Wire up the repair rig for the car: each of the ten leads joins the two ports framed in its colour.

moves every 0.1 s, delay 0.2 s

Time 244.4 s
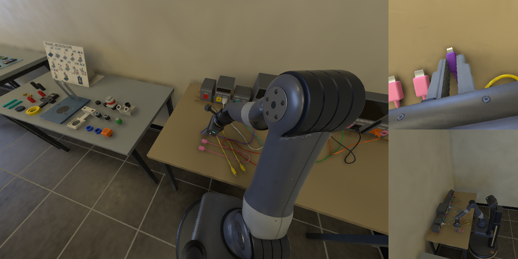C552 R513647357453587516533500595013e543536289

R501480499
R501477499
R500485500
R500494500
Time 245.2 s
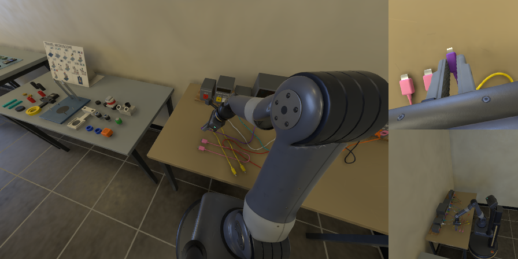C552 R513638357453587516533500595013e544534283

R509472505500507500500
R513463509500513501500
R520455512500521501500
R526452515500527500500
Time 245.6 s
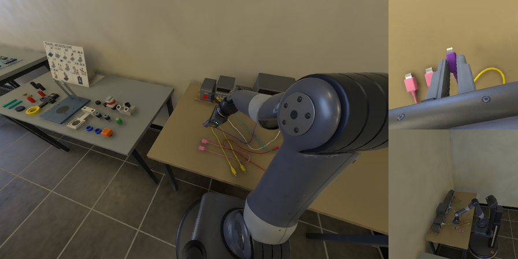C552 R516627360455587521543500590013e545531276

R534456517501529500500
R543463519501529500500
R551477520500530500500
R556492520500530500500
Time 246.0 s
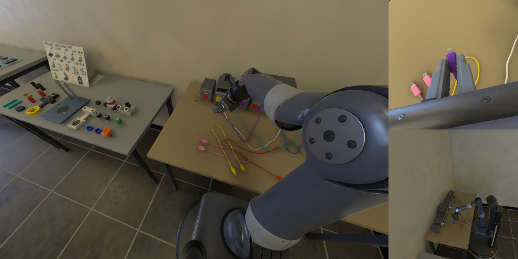C552 R531608367467586538576500565013e546528266

R557507518501530499500
R554519514501530499500
R545534507500530500500
R536545505500530500500
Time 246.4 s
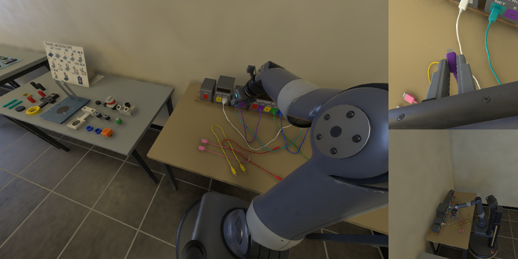C552 R555609375486586549597500526013e549529269

R527548515500529499500
R522544527500528499500
R517534534501521499500
R513525534501513499500
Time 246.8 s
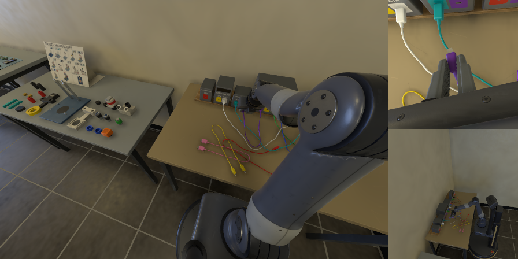C552 R569630383511586549598500478013e551533282

R509516528500506500500
R506509520
R503503509
R500501502
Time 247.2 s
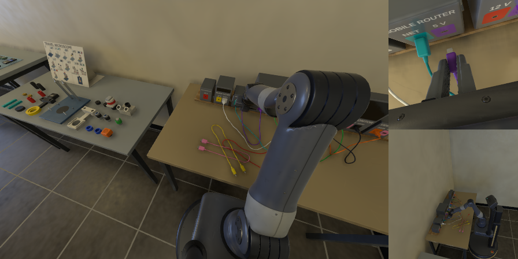C552 R573636395515586548595500470013e553540295

hold
hold
hold
hold
hold
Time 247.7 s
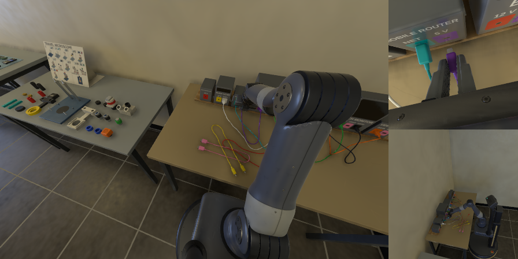C552 R573636395515586549595500470013e553541296

R500499498
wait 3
R502498504501501500500
R503497509
R503498508
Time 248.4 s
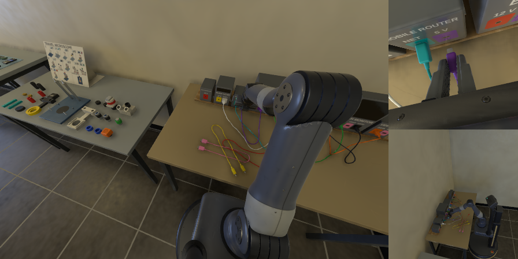C552 R573636395515586549595500470013e553541296

R502499505
R502500503
R502499504
R503499506
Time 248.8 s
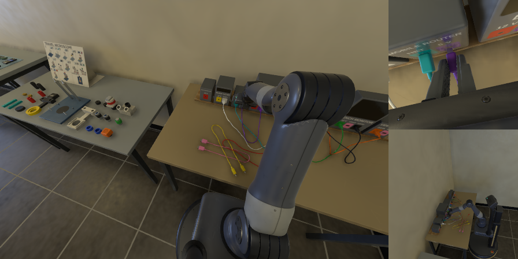C552 R574636398515586549595500470013e553542298

R503500508
R503500509502500499500
R503500508
R503500508
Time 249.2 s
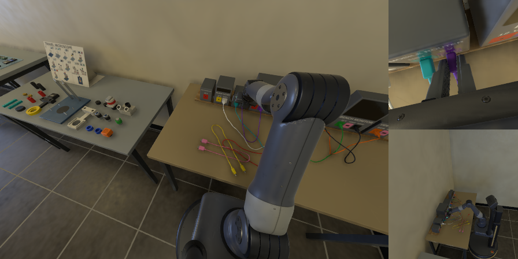C552 R574636400515586548595500469013e554544300

R503500507
R502500504502500500500
R501499501501500500500
R500499499
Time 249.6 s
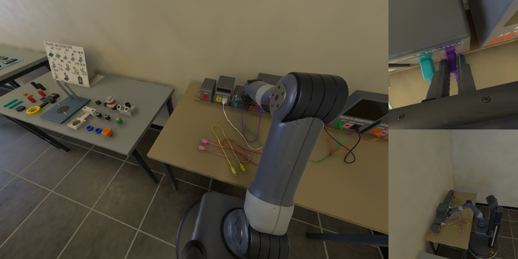C552 R574636400515586548595500469013e554544300

R500499498
hold
hold
R500499498500500500510
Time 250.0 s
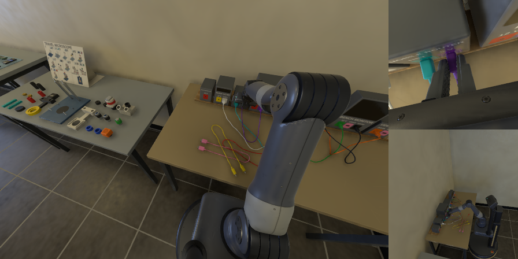C552 R574636400515586549595500469013e554543299

R500499498500500500509
hold
hold
R500496497
R499489494
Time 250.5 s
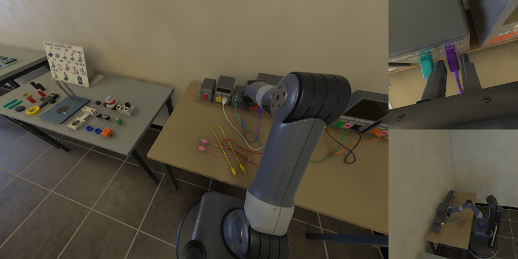C552 R574636400516586549595500469022e554543299

R496483486500502500500
R493480476500505500500
R491482467500512500500
R491490463500521500500
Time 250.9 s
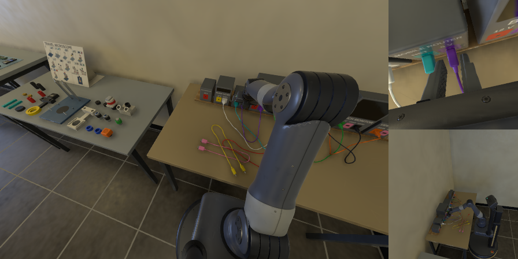C552 R573631395517586548594500467022e552539292

R490496462500528500503
R491498463500530500500
R492499464500530500500
R492499464500530500500
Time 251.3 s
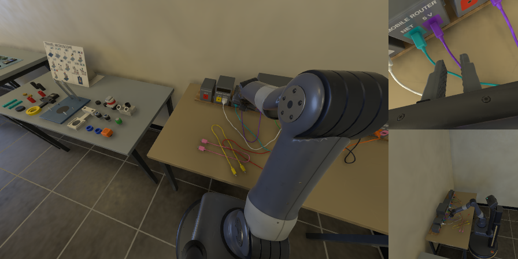C552 R569627380531586541579500438025e546534283

R491499464500530500500
R490499464500530500500
R490500464500530501500
R490500463500530501500
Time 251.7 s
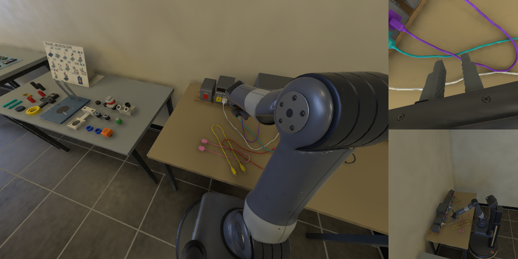C552 R565627365546586523545500410025e543532279

R490500463500530500500
R489500463500530500500
R489500463500530500500
R488500463500530501500
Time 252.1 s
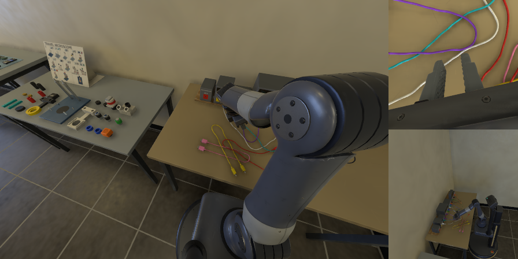C552 R560627349551586501501501400025e540532278

R487500463500530501500
R487500463500530500500
R487500464500529500500
R487501464500530501500
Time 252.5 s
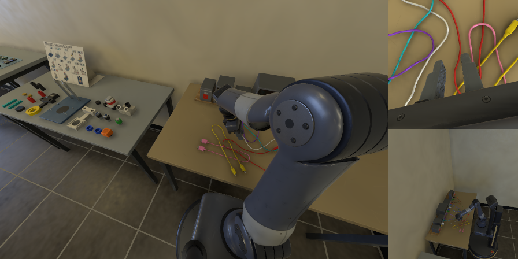C552 R554627333546586479457501410025e540531275

R487503464500530501500
R488505464500530500500
R489509465500528500500
R490514467500524501500
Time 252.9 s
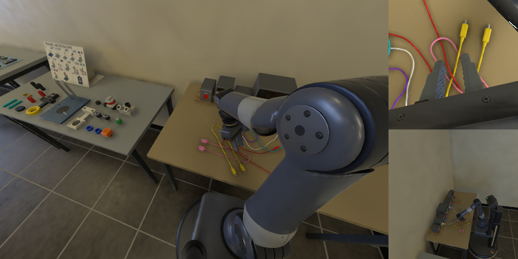C552 R547629315530587460419501442025e541529271

R494517473500516501500
R498517483500508500500
R501513491
R501506496
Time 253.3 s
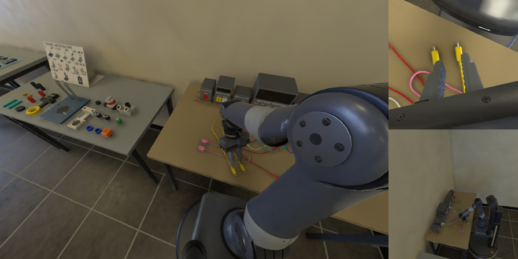C552 R544635305518587454407500463025e542529269

R501501499
hold
hold
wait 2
R501500501
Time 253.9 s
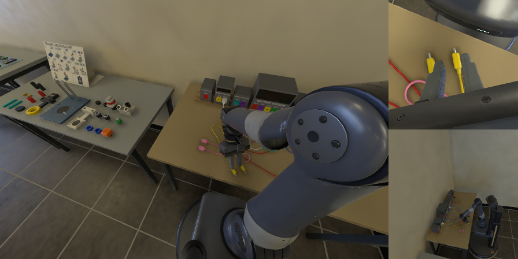C552 R545637303518587454407500464025e542529270

hold
hold
hold
R500509499
R499517498499501501500
